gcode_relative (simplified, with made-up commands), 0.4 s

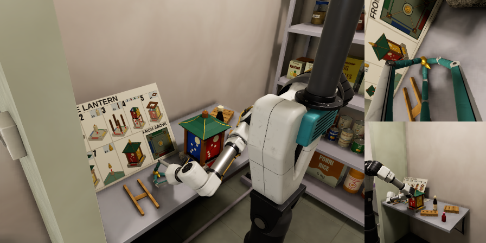R 532 5 14, 82 -6 -57, -57 4 -82, 15, tips 0 -18 199, 11 5 199, -10 5 199. Base. Camera -193 528 808, 63 -59 -50, -68 -74 1

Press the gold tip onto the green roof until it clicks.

G91 G1 X-0.4 Y0.5 Z16.6 A0.0 B0.0 C0.0 S0.1
M100 (thumb) 0.0 2.9 -1.4
M100 (index) -5.8 -4.2 -4.1
M100 (middle) 6.5 -4.3 -4.1
